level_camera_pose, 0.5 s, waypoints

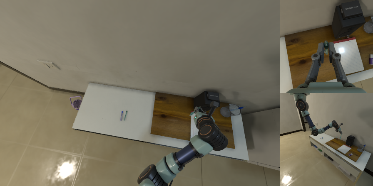R 335 609 131, 28 75 59, 93 -5 -37, 10. Base. Camera 866, 0 93 36, 100 0 0
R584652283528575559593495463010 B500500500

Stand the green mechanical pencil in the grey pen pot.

R589651282529575559590500457000
